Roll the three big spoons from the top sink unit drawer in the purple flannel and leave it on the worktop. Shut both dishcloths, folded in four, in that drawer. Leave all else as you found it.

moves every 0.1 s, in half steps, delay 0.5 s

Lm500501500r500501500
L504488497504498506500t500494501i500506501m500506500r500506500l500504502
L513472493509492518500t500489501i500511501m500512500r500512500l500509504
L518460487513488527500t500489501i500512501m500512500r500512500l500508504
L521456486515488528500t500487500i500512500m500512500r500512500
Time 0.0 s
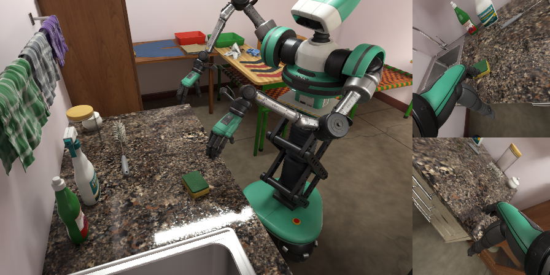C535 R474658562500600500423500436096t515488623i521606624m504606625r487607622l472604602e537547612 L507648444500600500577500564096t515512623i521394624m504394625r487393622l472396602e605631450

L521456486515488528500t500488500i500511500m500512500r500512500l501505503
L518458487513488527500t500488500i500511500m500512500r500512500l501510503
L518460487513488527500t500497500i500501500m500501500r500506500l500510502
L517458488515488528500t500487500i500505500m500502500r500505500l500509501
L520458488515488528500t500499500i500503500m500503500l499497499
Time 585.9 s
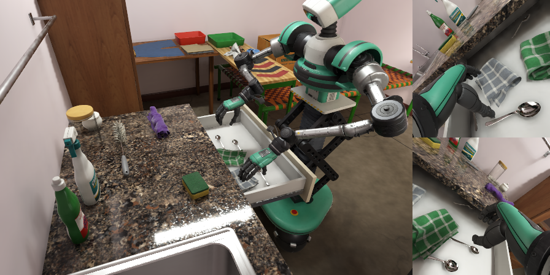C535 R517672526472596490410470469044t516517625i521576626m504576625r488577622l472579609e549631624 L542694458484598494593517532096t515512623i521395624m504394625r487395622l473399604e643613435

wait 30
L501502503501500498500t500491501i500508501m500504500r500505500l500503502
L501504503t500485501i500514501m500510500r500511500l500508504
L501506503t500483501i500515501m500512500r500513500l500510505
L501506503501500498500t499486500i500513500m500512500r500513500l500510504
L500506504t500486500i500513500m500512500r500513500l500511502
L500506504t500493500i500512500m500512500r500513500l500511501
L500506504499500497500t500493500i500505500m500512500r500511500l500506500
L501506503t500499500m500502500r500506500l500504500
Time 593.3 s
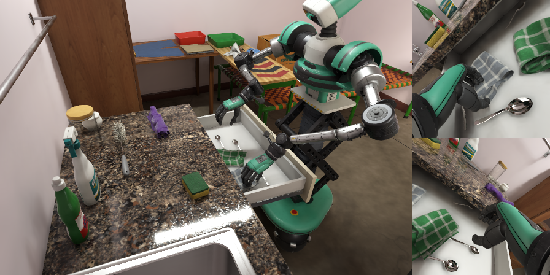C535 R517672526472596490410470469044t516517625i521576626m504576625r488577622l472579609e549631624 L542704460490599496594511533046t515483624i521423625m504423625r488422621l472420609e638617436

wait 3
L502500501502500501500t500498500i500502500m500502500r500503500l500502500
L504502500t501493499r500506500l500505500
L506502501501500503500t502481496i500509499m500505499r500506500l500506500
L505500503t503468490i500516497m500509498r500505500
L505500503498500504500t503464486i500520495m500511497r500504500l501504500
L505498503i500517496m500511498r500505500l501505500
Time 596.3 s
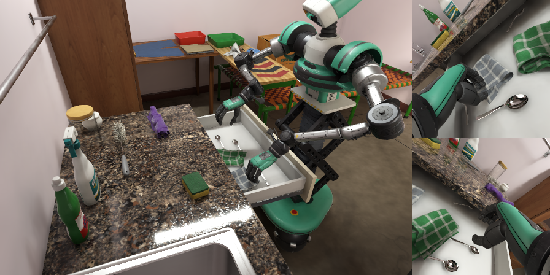C535 R517672526472596490410470469044t516517625i521576626m504576625r488577622l472579609e549631624 L545701461486599495593514533014t515466624i521438626m504438625r488442621l472439609e641616435

L467496530503500495500e455502513
L468500529503500495500
L479500519
L495500506501500498500
hold
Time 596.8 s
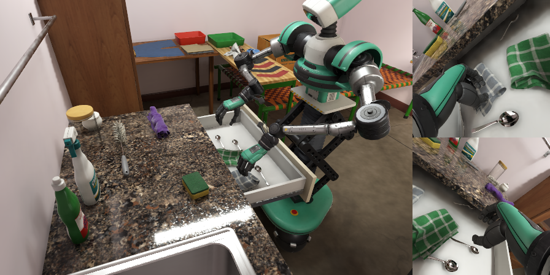C535 R517672526472596490410470469044t516517625i521576626m504576625r488577622l472579609e549631624 L536697469494600498594507533020t515470625i521436626m504436625r488435621l472433609e632618437

hold
L502510496
L501522494
L503524495
L501520498499500502500
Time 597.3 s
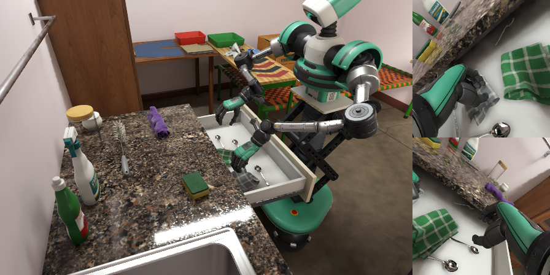C535 R517672526472596490410470469044t516517625i521576626m504576625r488577622l472579609e549631624 L531697474497600499594503533020t515470625i521436626m504436625r488435621l472433609e624618440

L500514500
L500508500
L498502504
L498500508
L497498510
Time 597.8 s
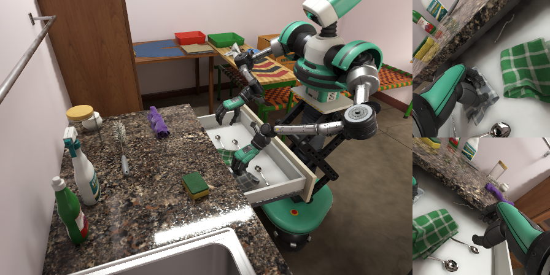C535 R517672526472596490410470469044t516517625i521576626m504576625r488577622l472579609e549631624 L531701473497600499594503533020t515470625i521436626m504436625r488435621l472433609e624620440

L497498510
L497500510
L496500512
L497500510
L497498510
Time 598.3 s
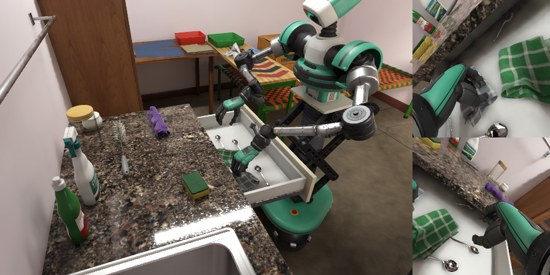C535 R517672526472596490410470469044t516517625i521576626m504576625r488577622l472579609e549631624 L531702474496600499594504533020t515470625i521436626m504436625r488435621l472433609e624621441

L499498511
L499500511
L499500506
hold
hold
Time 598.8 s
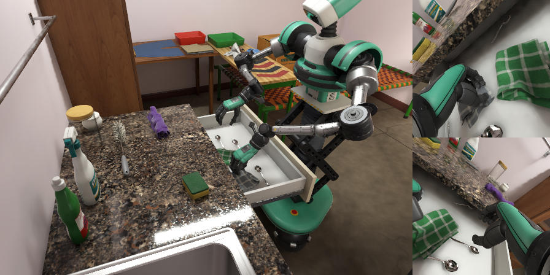C535 R517672526472596490410470469044t516517625i521576626m504576625r488577622l472579609e549631624 L530703476496600499594504533020t515470625i521436626m504436625r488435621l472433609e622622442

hold
R493488514498500504500t500502500i500498500r500498500l500498500 L500488500
R487480525498500508500t500508499i500495499m500498500 L502474501t500502500i500498500m500498500r500498500l500498500
R491484522t500503500i500498500m500499500 L503460499499500502500t500506500i500494500m500494500r500494500l500494500
R496492512498500504500t500509499i500495500m500497500 L505450498496500507500
R493488514497500505500t499497500i500501500m500499500 L514436494494498517500e530476480
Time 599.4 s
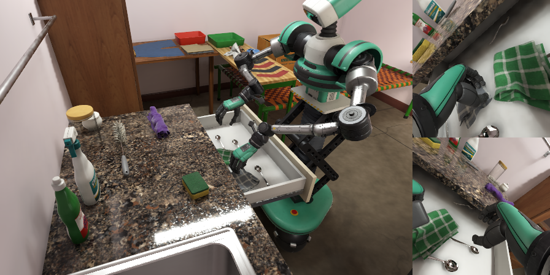C535 R517672526472596490410470469044t516517625i521576626m504576625r488577622l472579609e549631624 L530702478496600499594504533020t515470625i521436626m504436625r488435621l472433609e621622442

R487480525496500507500 L524428492491500527500e546472476
R485474535497500510500 L529424492489500530500t500501500
R484472537496500512500 L532426494489500530500
R484474537496500512500 L537440498489502530500
R483474534496500509500 L541452503488504532500
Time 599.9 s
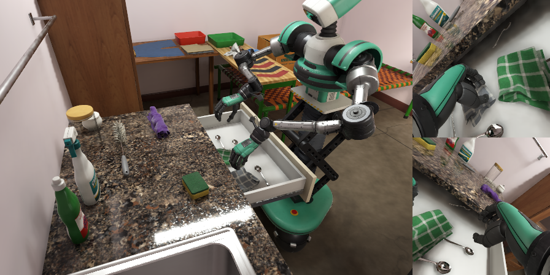C535 R515669530468594489411466469036t516523624i521573625m504575625r488575622l472577609e549630629 L530695478494600498594506533029t515475625i521431626m504431625r488431621l472429609e624620441

R483474534496500509500 L545464509490506533500
R483476534497500510500e509478536 L547470513491508531500
R485474535497500510500 L551474514491510531500
R486472536498500508500 L551474514491508531500
R491474536497500505500 L551476514491508531500
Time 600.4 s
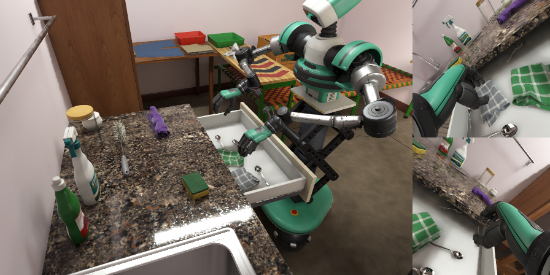C535 R511662538460591486415458470039t515520624i521574625m504574625r488575622l472577609e551627638 L537676476468594489589534531032t515477624i521430626m504430625r488429621l472428609e637614435

R493472537498500504500 L554480518491508531500
R493472537499500502500 L562488524493510528500
R492474534499500502500 L571496533495510524500
R495484522 L575500538495510524500
R498494508499500502500 L574502540495510522500
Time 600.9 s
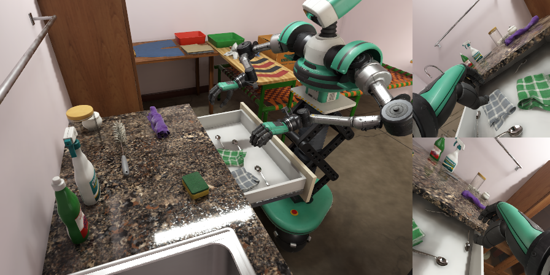C535 R507655547453586483418450471039t515520624i521574625m504574625r488575622l472577609e554622648 L549667478442580484577560521032t515477625i521430626m504430625r488429621l472428609e652612434

L574506540496510521500
L572514539498510517500
L569522541500512513500
L566528542499514511500
L566530542498514508500e493524505
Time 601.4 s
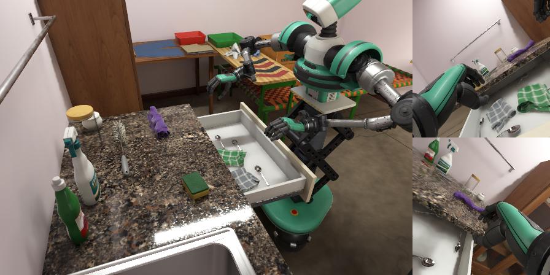C535 R505649555451585482420447472039t515520624i521574625m504574625r488575622l472577609e558617656 L565663485423562485561579511032t515477625i521430626m504430625r488429621l472427609e661611435

L563534543499514506500
L547546539500512504500
L533562537501512503500
L520568535499512502500
L514572534500512500500
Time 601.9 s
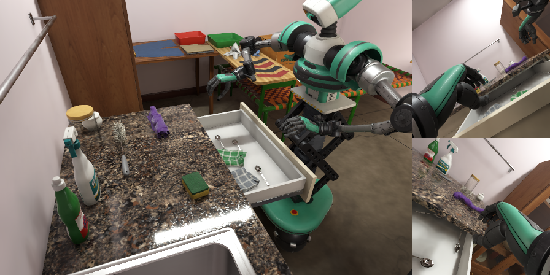C535 R505649555450585482420447472039t515520624i521574625m504574625r488575622l472577609e558617656 L583666496413549492549587505032t515477625i521430626m504430625r488429621l472427609e664615437

L503574530501510498500
L491574527501510498500
L476566526
L467554526498504499500
L476532517
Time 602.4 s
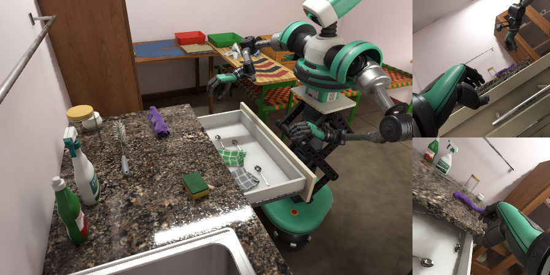C535 R505649555450585482420447472039t515520624i521574625m504574625r488575622l472577609e558617656 L594679506411545502545589499032t515477625i521430626m504430625r488429621l472427609e659626440

L490512506
hold
hold
hold
hold
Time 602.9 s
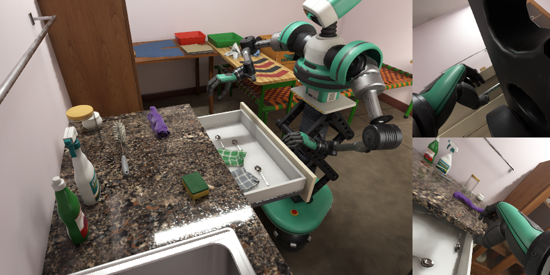C535 R505649555450585482420447472039t515520624i521574625m504574625r488575622l472577609e558617656 L590697514411545508545589496032t515477625i521430626m504430625r488429621l472427609e652640447

L498500499
L494500499500502500500e489498499
L489502499
L489502499
L492504498
L494502499
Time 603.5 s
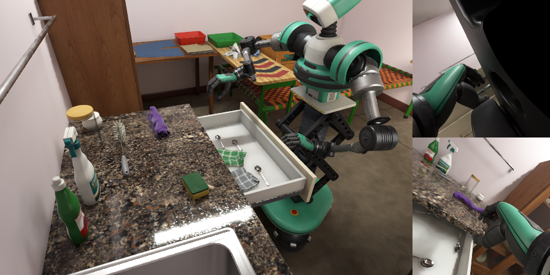C535 R505649555450585482420447472039t515520624i521574625m504574625r488575622l472577609e558617656 L589698515411546508545589495032t515477625i521430626m504430625r488429621l472427609e651642448

hold
hold
hold
Lt500494500i500506500m500505500r500505500l501505500
hold
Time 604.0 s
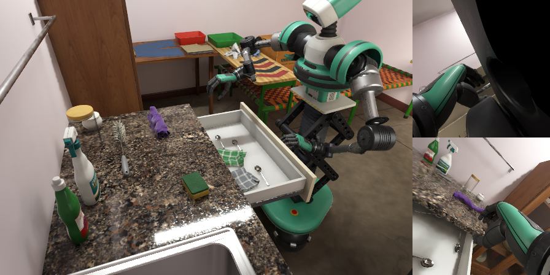C535 R505649555450585482420447472039t515520624i521574625m504574625r488575622l472577609e558617656 L587699515411546509545589495032t515477625i521430626m504430625r488429621l472427609e649641448

Li500506500m500505500l500505500
Lt500495500i500506500m500505500r500505500l500505500
Lt500496500i500506500m500505500r500505500l500505500
Lt500496500i500506500m500505500r500505500l500505500
Lt500495500i500507500m500505500r500505500l500505500
Lt500495500i500502499m500505500r500505500l500505500
Lt500495500i500501499m500505500r500505500l500505500
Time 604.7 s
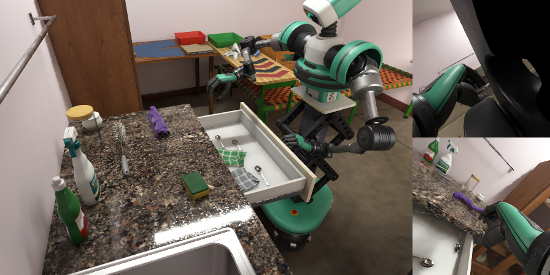C535 R505649555450585482420447472039t515520624i521574625m504574625r488575622l472577609e558617656 L587699515411546509545589495021t515471625i521436626m504434625r488434621l473432609e649642448

Lt500500499m500505500r500505500l500505500
Lm500505499r500505500l500505500
Lt500493498i500505499m500501499r500505500
Lt502478493i499512496m500504498
Lt503470488i499516494m500505497
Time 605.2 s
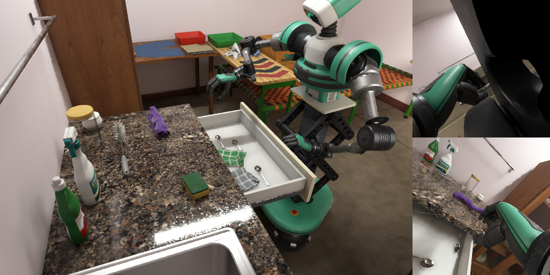C535 R505649555450585482420447472039t515520624i521574625m504574625r488575622l472577609e558617656 L587699515411546509545589495009t515466625i521441627m504442626r488441622l472440609e649642448

L500498500502500501500i499516493m500506496
Lt503471486i499519492m501507496l500501500
Lt503468484i498520491m501507496
Lt504464481i498522490m501508496
Lt504464480l501502499
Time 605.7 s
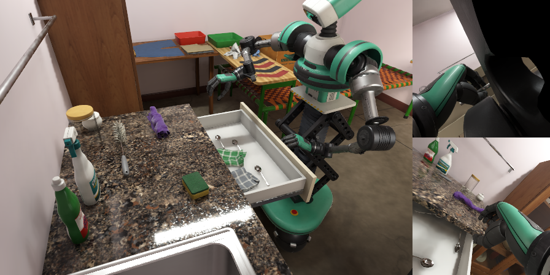C535 R505649555450585482420447472039t515520624i521574625m504574625r488575622l472577609e558617656 L586699515411546509545589495006t515465624i521441626m504446625r487448622l472446609e649642448

hold
hold
L502494501500500500500
L500494500
L496494498t504465481i503521491l499501500
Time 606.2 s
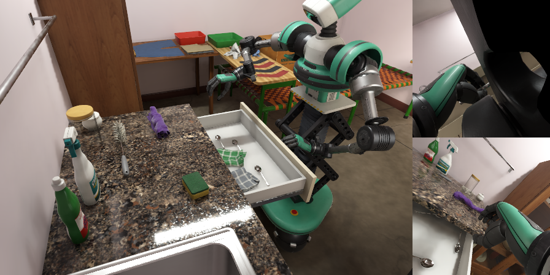C535 R505649555450585482420447472039t515520624i521574625m504574625r488575622l472577609e558617656 L586700515411546509545589496002t516461624i518442625m504447624r488449622l472447609e649642448

L493494496
L487494495
L481496497t501464480i497519491m500503498l497501500
L475496496i496517492m500500501
L471494495
L471494492
L468494493i496516493m500503498
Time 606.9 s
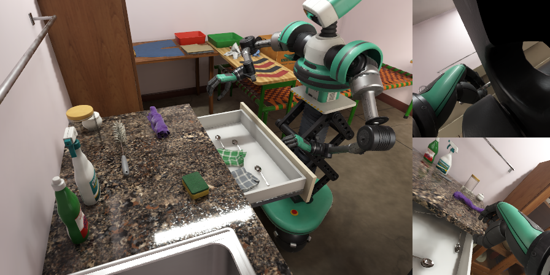C535 R505649555450585482420447472039t515520624i521574625m504574625r488575622l472577609e558617656 L586700514412546509546589495000t518461624i523443625m504450623r488449622l474448609e649641448

L464494491
L462494490
L459494488
L457494487
L454494488
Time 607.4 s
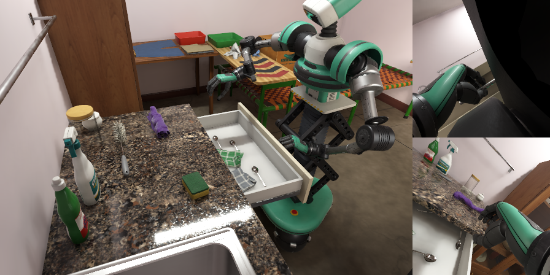C535 R505649555450585482420447472039t515520624i521574625m504574625r488575622l472577609e558617656 L581700512411546509545589495000t518461624i525445625m504452623r488449622l474447609e647641447

L453494487
L451494486
L449494486e478492495
L448492483e475492496
L445492484t502465481l498502500
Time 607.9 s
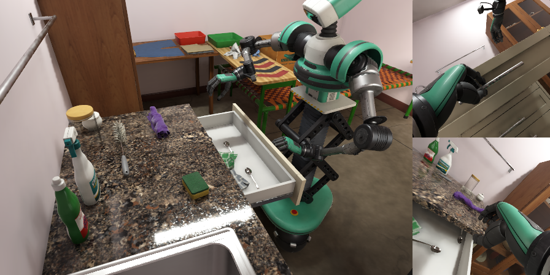C535 R505649555450585482420447472039t515520624i521574625m504574625r488575622l472577609e558617656 L572700509411546509545589495000t517461624i525446625m504454621r488449622l474447609e645640447

L444492483
L444492483
R501500503 L445492481
L444492483
L444492483
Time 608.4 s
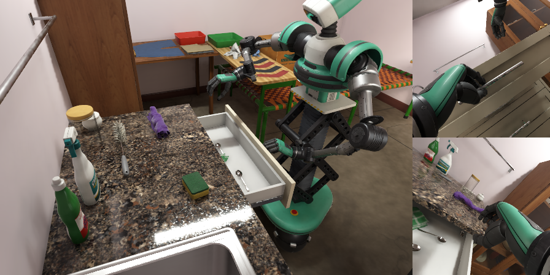C535 R505649555450585482420447472039t515520624i521574625m504574625r488575622l472577609e558617656 L562700506411546509545589495000t517460623i525446624m504454621r488449622l474447609e640640447

L445492481
L443492480
L445492481
L445490481t503466482l498502499
L446490482e470494505
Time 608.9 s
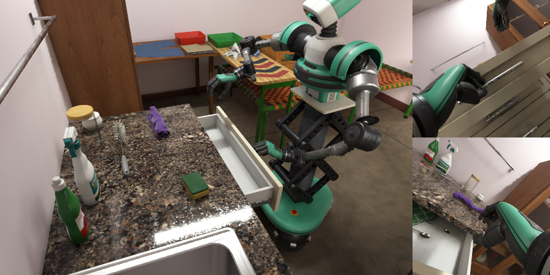C535 R505649555450585482420447472039t515520624i521574625m504574625r488575622l472577609e558617656 L547700501411546509545589495000t517460623i524447624m504454621r488449622l474448609e635640448

L446490482i496513494
L448490483
L451490482t503467482
L451490482l498503499
L453490483i497512494
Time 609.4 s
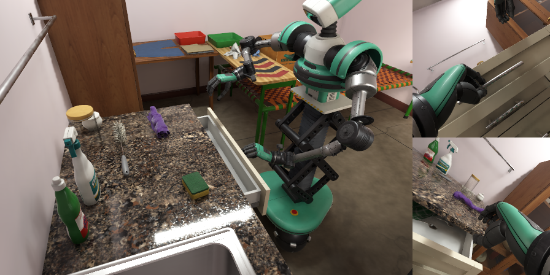C535 R505649555450585482420447472039t515520624i521574625m504574625r488575622l472577609e558617657 L534700497411546509545589495000t517460623i524448624m504454621r488449622l474448609e630640450

L454490484
L459490484
L461488485l497502500
L464488486t504468483
L466488487i498511495
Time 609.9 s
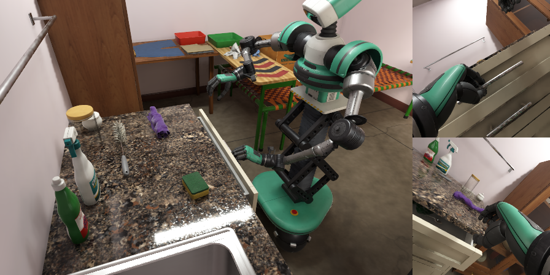C535 R505649555450585482420447472039t515520624i521574625m504574625r488575622l472577609e558617656 L522700493412546509545589495000t516459623i523448624m504454621r488449622l475448609e623640452

L469488487
L471488487l497501499
L474488489t505468483
L479488489l496501499
L482488491l496503499
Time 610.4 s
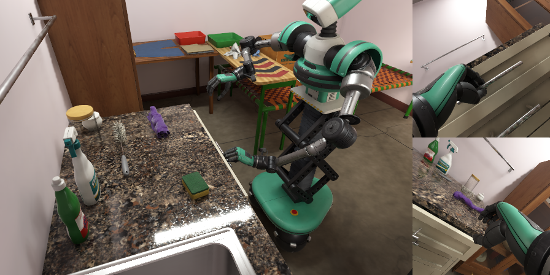C535 R505649555450585482420447472039t515520624i521574625m504574625r488575622l472577609e558617656 L513700490412546509545589495000t516459623i522449623m504454621r488449622l474448609e618641455

L484488492
hold
L492488494l496501500
hold
Lt505469483i499514493
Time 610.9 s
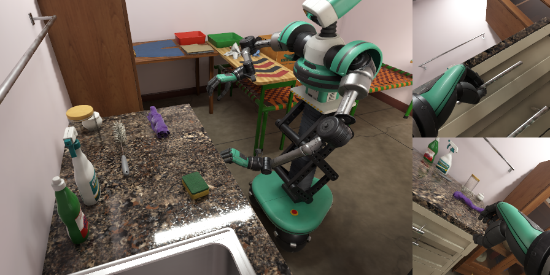C535 R505649555450585482420447472039t515520624i521574625m504574625r488575622l472577609e558617656 L507700488412546509546589495000t516458623i520448623m504454621r488449622l474448608e615641458

hold
L496488496t505469484l495502500
Lm500502499r500501500l495503500
L492488494t506468483
L490488493l496502500
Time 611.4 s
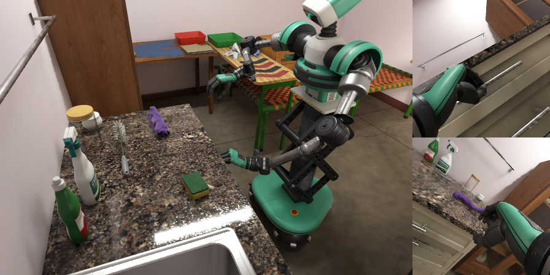C535 R505649555450585482420447472039t515520624i521574625m504574625r488575622l472577609e558617656 L505700488412546509546589495000t516458623i520448623m504454621r488449622l473448609e613641459

L488490492l495502500
L488490492i502514493
L490488493l495501499
L490488493
L490490497i495512494l492501500
L490490497l492501500
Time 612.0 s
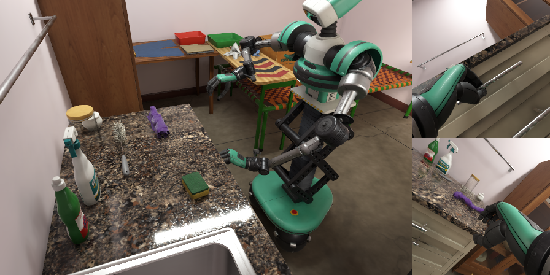C535 R505649555450585482420447472039t515520624i521574625m504574625r488575622l472577609e558617657 L504700488412546509546589495000t515459623i517449623m504455621r488450622l473448609e613641459

L490490497t503467483
L488490496
L488490496i493512493
L488490496
L488490496
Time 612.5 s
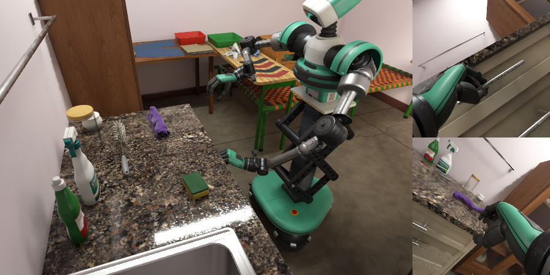C535 R505649555450585482420447472039t515520624i521574625m504574625r488575622l472577609e558617656 L503700486411546509545589495000t519459623i527451623m504456620r488450622l477449608e612642460

L488490496
L490490497t504467483i493513493l493502500
L496490500
L505496503500500500500
L513492505t503465481i495512494l497501501
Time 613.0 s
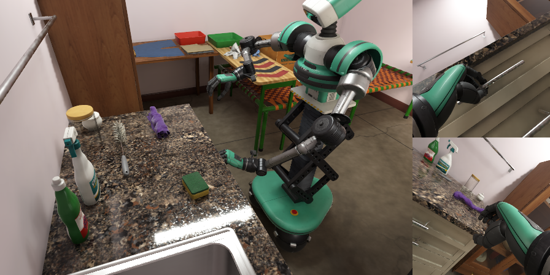C535 R505649555450585482420447472039t515520624i521574625m504574625r488575622l472577609e558617657 L501700486411546509545589495000t519459623i526451623m504456620r488450622l476449608e611642461

hold
hold
Li502515493r500501500
hold
L504496502500500500500l498503499
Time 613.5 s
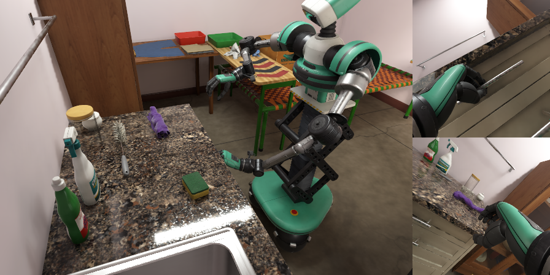C535 R504649555450585482420447472039t515520624i521574625m504574625r488575622l472577609e558617656 L498700485411545508545589495000t517458623i524450623m504456620r488450622l475448608e609642463

hold
Li494514493
L508496506
Lt502471485l498501500
Lt500487495i496506498
